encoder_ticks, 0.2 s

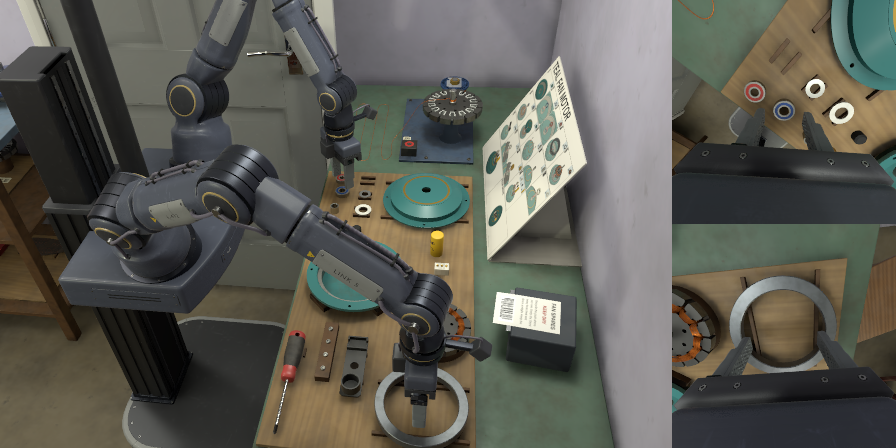R joints 12 54 -13 57 -9 63 -15, 599 -396 60, 0 0 -100, -1 -100 0, 88. L joints -14 32 -13 120 -25 32 63, 386 185 58, 0 -1 -100, 62 -79 0, 50. Torso joints 530. Base. Camera 605 -986 958, -15 74 -66, 99 15 -6
2185,2663,1901,2701,1943,2760,1878,88,1885,2410,1901,3416,1766,2413,2761,50,530,0,0,2048

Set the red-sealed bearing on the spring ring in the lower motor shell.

2185,2663,1900,2700,1943,2760,1878,88,1926,2392,1867,3435,1762,2390,2753,50,530,0,0,2048
